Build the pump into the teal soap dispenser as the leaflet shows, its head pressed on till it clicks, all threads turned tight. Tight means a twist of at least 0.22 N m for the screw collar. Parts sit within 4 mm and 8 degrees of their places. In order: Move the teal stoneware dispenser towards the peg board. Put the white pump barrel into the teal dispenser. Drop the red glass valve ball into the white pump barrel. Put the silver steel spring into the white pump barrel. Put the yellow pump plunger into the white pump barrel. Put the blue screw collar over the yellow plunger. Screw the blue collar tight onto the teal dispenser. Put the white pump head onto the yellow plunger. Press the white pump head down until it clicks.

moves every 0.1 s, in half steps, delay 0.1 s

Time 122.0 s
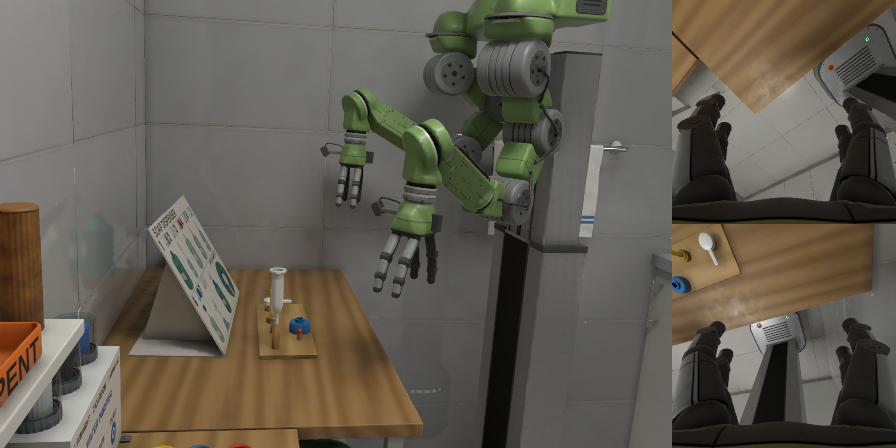C511 R511567660495600496512505599126t518426647i518574647m482574647r482426647e586533672 L537582525492600498553506584126t518574647i518426647m482426647r482574647e592549576

hold
R484494496500498504500t500505500i500495500m500495500r500505500
R457488492501498510500e464520497 Le500498500
R425480487502496522500t500504500i500496500m500496500r500504500
R401476483503492532500t500506502i500491503m500491503r500509503
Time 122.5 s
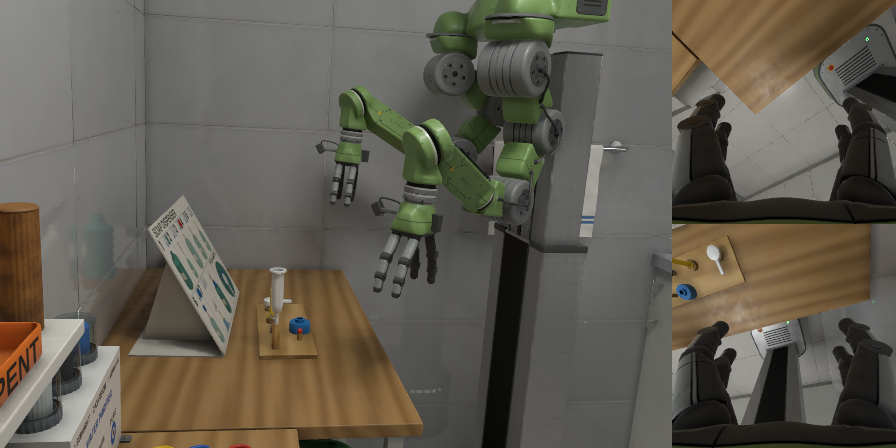C511 R505565659490599496510505599122t518431647i518569647m482569647r482431647e582534671 L537582525492600498554506584126t518574647i518426647m482426647r482574647e592549576

R389470479504490541500t500520503i500470504m500470504r500530504
R385470479506488547500t500503501i500494501m500494501r500506501 L502498500
R385468479505488549500t500511501i500481501m500481501r500519501
R385468479506490547500t500488497i500517496m500517496r500482496
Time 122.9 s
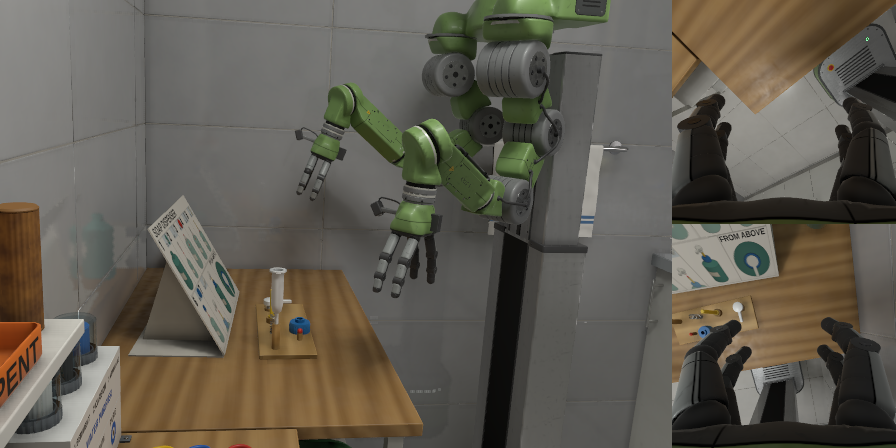C511 R481559655462593498501503600095t518441649i518552650m482552650r482448650e569543669 L537582525492600498554506584126t518574647i518426647m482426647r482574647e592549576

R397472480503494536500
R415476484502496522500
R445484491501498512500i500508498m500508498r500493498
R476492496
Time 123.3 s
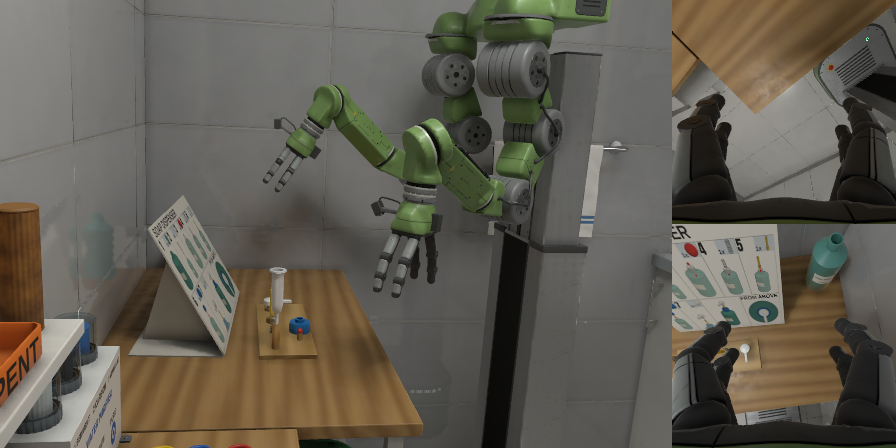C511 R461554651444583498497500600118t518432647i518566647m482566647r482433647e558547667 L537582525492600498553506584126t518574647i518426647m482426647r482574647e592549576

hold
hold
hold
hold
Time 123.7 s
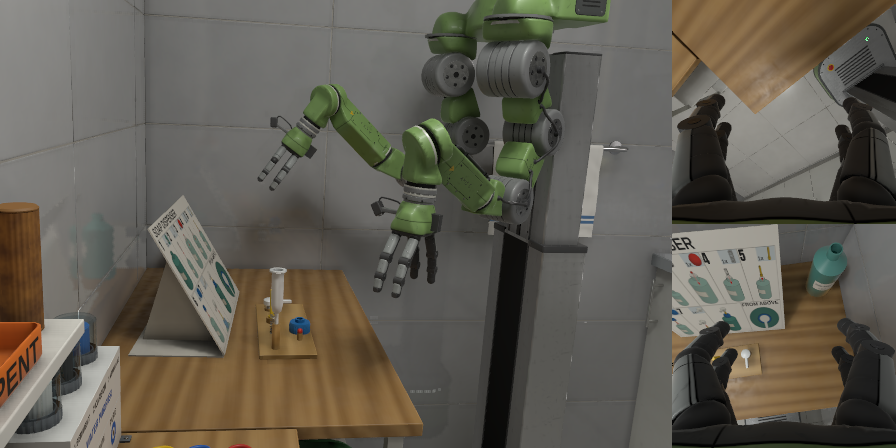C511 R459553650443582498497500600120t518432646i518568647m482568647r482432647e556547666 L537582525492600498553506584126t518574647i518426647m482426647r482574647e592549576

hold
R502498502
R504498502
hold
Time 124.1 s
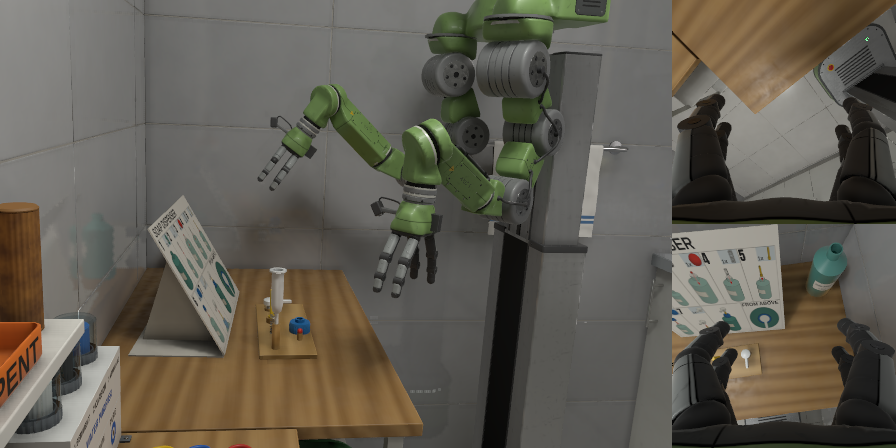C511 R459553651443582498497500600120t518432646i518568647m482568647r482432647e556547666 L537582525492600498553505584126t518574647i518426647m482426647r482574647e592549576

hold
hold
hold
hold
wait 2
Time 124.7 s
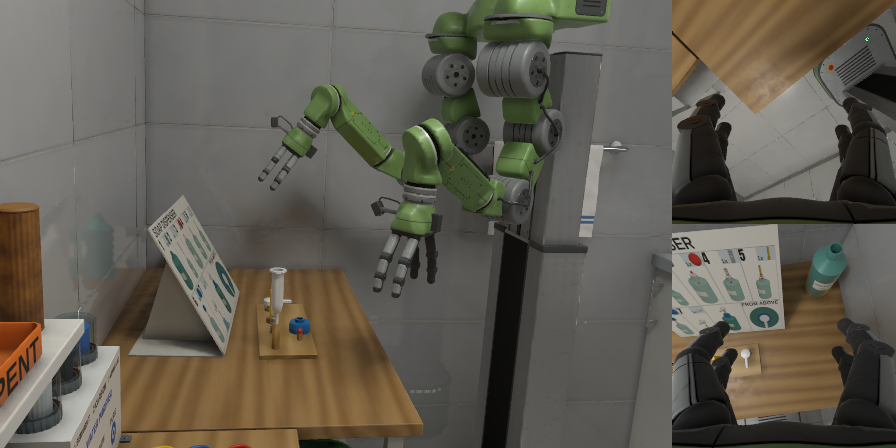C511 R459553651443582498497500600120t518432646i518568647m482568647r482432647e556547666 L537582525492600498553506584126t518574647i518426647m482426647r482574647e592549576

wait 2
B501501504
B504506516
B507512533
L500502496 B511518550
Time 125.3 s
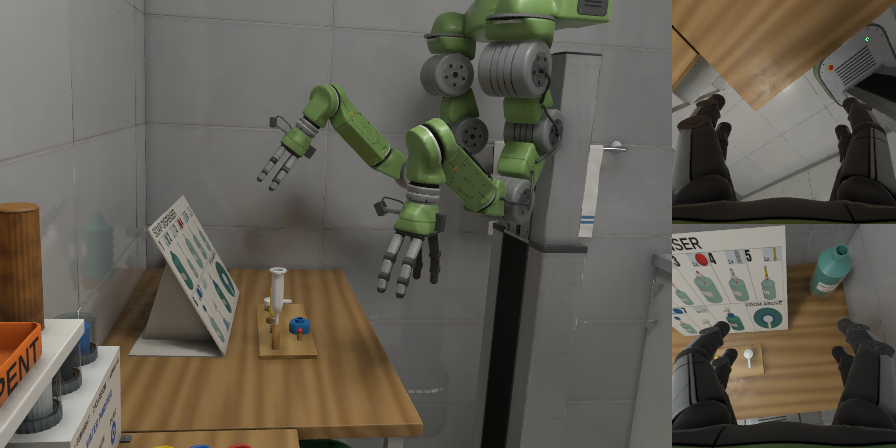C511 R458553646443582496494501600120t518432646i518568647m482568647r482432647e555547665 L539581522492600498551506586126t518574647i518426647m482426647r482574647e593549575

B514523561
B515525566
B514524564
B512521557
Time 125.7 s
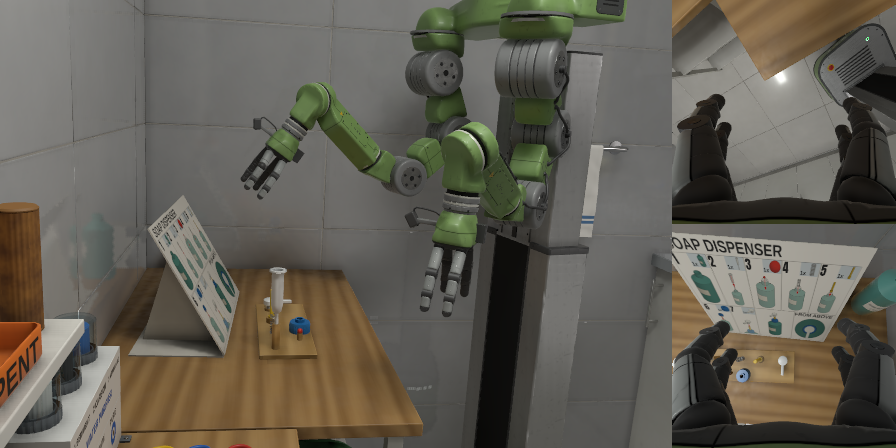C511 R453554609445582486476500597120t518432646i518568647m482568647r482432647e546547647 L554582502493600497535505593126t518574647i518426647m482426647r482574647e598549565

B509516544
B505509526
hold
hold
